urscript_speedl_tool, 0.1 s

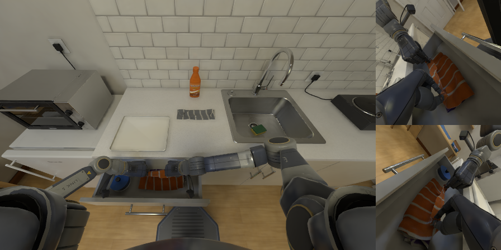R -74 700 216, 1 97 23, -100 0 1, 0, tips 15 38 125, 16 52 126, 6 45 63, -10 43 56, -22 42 51. L -241 703 216, 0 97 23, -100 0 1, 0, tips 15 -39 124, 16 -55 125, 7 -45 63, -10 -43 56, -22 -42 51. Base. Head 0 52. Camera 1540, 0 78 62, 100 0 0

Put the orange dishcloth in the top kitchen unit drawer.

speedl(in_tool([0.062, -0.008, 0.015, 0.00, 0.09, -0.02]), a=5) # right
rq_move(255) # right
set_thumb([0.000, 0.000, 0.000]) # right
set_index([0.000, 0.000, 0.000]) # right
set_middle([0.000, 0.000, 0.000]) # right
set_ring([0.000, 0.000, 0.000]) # right
set_little([0.000, 0.000, 0.000]) # right
speedl(in_tool([0.065, 0.001, 0.014, -0.01, 0.09, 0.01]), a=5) # left
rq_move(255) # left
set_thumb([0.000, 0.000, 0.000]) # left
set_index([0.000, 0.000, 0.000]) # left
set_middle([0.000, 0.000, 0.000]) # left
set_ring([0.000, 0.000, 0.000]) # left
set_little([0.000, 0.000, 0.000]) # left
set_base([0.000, 0.000, 0.00])
set_head([0.00, 0.00])
